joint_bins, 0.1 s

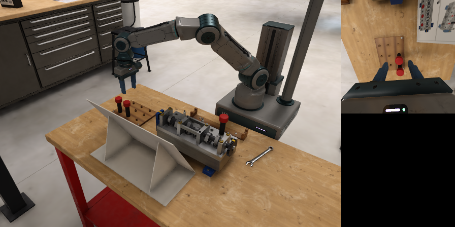R joints 24 43 -34 69 23 75 31, 510 -415 185, -1 0 -100, 100 3 -1, 56. Torso joints 503. Base. Camera 1190 402 783, -63 -52 -58, -64 77 0

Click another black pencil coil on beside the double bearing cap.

131 133 129 126 130 125 126 129 128 128 128 128
